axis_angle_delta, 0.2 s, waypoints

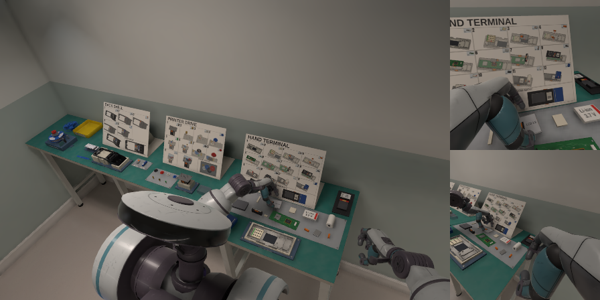R 554 -377 176, 3 40 -92, 95 26 15, 14, tips 24 34 133, 26 82 135, 8 54 93. L 768 54 45, 4 -47 -88, -100 -10 0, 36, tips 21 -19 153, 22 -97 155, 9 -54 93. Base. Camera -170 -356 1259, 63 44 -64, 47 -87 -13

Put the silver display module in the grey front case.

right position: 0.0 0.0 -0.1; rotation: -0.89 0.45 -0.07 0.5; gripper: 1.3; thumb: 0.0 0.0 0.0; index: 0.0 -0.2 -0.1; middle: 0.0 0.0 0.0
left position: -0.4 0.2 -1.1; rotation: 0.52 0.00 -0.85 0.4; gripper: 3.5; thumb: 0.0 0.0 0.0; index: -0.1 0.0 0.0; middle: 0.0 0.0 -0.1
base: 0.0 0.0 0.0
